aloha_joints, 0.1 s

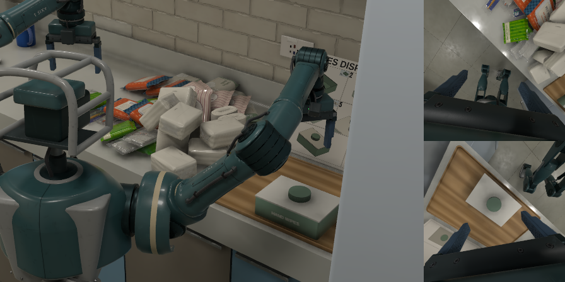R joints 24 141 -19 91 -44 101 143, 250 -515 205, 0 0 -100, -38 92 0, 110. L joints 154 5 -135 56 -22 106 -146, 439 87 283, 0 0 -100, 0 -100 0, 110. Torso joints 249. Base. Camera -1127 -458 943, 87 10 -47, 13 -99 2
[2.684, 0.079, -2.362, 0.978, -0.386, 1.853, -2.547, 1.00, 0.420, 2.460, -0.328, 1.585, -0.764, 1.760, 2.499, 1.00, 0.249, 0.000, 0.000, 0.000]

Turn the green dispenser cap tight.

done
